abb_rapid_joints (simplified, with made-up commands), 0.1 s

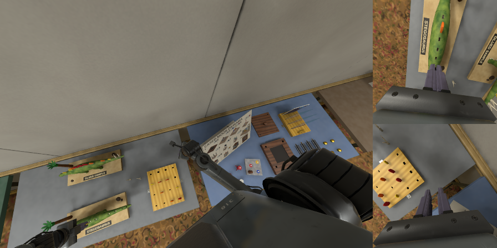R joints -23 -4 -22 112 14 -76 138, 324 -67 189, 21 21 -96, 71 -70 0, 18. L joints 30 84 -73 93 -48 -7 -10, 291 558 200, 0 0 -100, 97 -26 0, 3. Torso joints 707. Base. Camera 206 -31 996, 30 -20 -93, -56 -83 0
T_ROB_R: MoveAbsJ [-22.9,-3.8,-21.6,112.4,14.4,-76.5,137.6], v10, fine, tool0;
T_ROB_R: g_MoveTo 18.4;
T_ROB_L: MoveAbsJ [29.9,83.8,-72.5,92.9,-47.5,-7.4,-9.9], v10, fine, tool0;
T_ROB_L: g_MoveTo 3.3;
Set_torso [707.5];
Set_base [0.0,0.0,0.0];

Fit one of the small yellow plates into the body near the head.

T_ROB_L: MoveAbsJ [31.6,83.1,-70.9,83.2,-50.3,-1.6,-16.5], v400, fine, tool0;
T_ROB_L: g_MoveTo 0.3;
Set_base [0.0,0.1,0.0];
